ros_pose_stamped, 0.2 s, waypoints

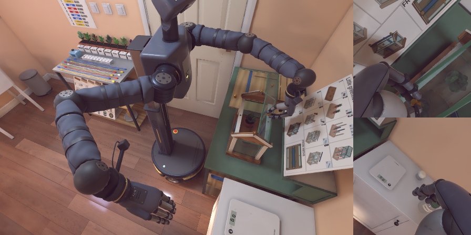R 161 -621 358, 0 0 -100, 100 0 0, 96, tips 15 -12 123, 21 106 124, 4 106 125, -13 107 122, -28 104 102. L 555 -92 246, -62 12 -77, -75 18 63, 6, tips 14 -36 124, 23 -56 125, 6 -57 126, -10 -43 56, -22 -42 50. Base. Camera 299 -697 913, -22 57 -79, 96 27 -8
right_pose: {position: {x: 0.1608, y: -0.6206, z: 0.3581}, orientation: {x: -0.706, y: -0.708, z: 0.001, w: 0.001}}
right_gripper: {position: 0.0960}
right_thumb: {thumb_x: 0.0150, thumb_y: -0.0121, thumb_z: 0.1230}
right_index: {index_x: 0.0211, index_y: 0.1057, index_z: 0.1242}
right_middle: {middle_x: 0.0040, middle_y: 0.1064, middle_z: 0.1253}
right_ring: {ring_x: -0.0125, ring_y: 0.1067, ring_z: 0.1216}
right_little: {little_x: -0.0282, little_y: 0.1044, little_z: 0.1022}
left_pose: {position: {x: 0.5552, y: -0.0918, z: 0.2459}, orientation: {x: 0.588, y: -0.736, z: -0.256, w: 0.217}}
left_gripper: {position: 0.0056}
left_thumb: {thumb_x: 0.0141, thumb_y: -0.0363, thumb_z: 0.1242}
left_index: {index_x: 0.0235, index_y: -0.0564, index_z: 0.1249}
left_middle: {middle_x: 0.0061, middle_y: -0.0574, middle_z: 0.1261}
left_ring: {ring_x: -0.0103, ring_y: -0.0430, ring_z: 0.0557}
left_little: {little_x: -0.0221, little_y: -0.0420, little_z: 0.0504}
base: {forward: 0.0000, left: 0.0000, turn_left: 0.000}

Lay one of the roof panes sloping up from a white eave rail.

right_pose: {position: {x: 0.1606, y: -0.6204, z: 0.3581}, orientation: {x: -0.706, y: -0.708, z: 0.001, w: 0.001}}
right_thumb: {thumb_x: 0.0149, thumb_y: -0.0120, thumb_z: 0.1231}
right_index: {index_x: 0.0211, index_y: 0.1056, index_z: 0.1243}
right_ring: {ring_x: -0.0126, ring_y: 0.1067, ring_z: 0.1216}
left_pose: {position: {x: 0.5544, y: -0.0918, z: 0.2447}, orientation: {x: 0.589, y: -0.736, z: -0.254, w: 0.218}}
left_gripper: {position: 0.0000}
left_thumb: {thumb_x: 0.0131, thumb_y: -0.0470, thumb_z: 0.1205}
left_index: {index_x: 0.0225, index_y: -0.0515, index_z: 0.1231}
left_middle: {middle_x: 0.0059, middle_y: -0.0507, middle_z: 0.1233}
left_ring: {ring_x: -0.0107, ring_y: -0.0425, ring_z: 0.0556}
left_little: {little_x: -0.0214, little_y: -0.0412, little_z: 0.0511}
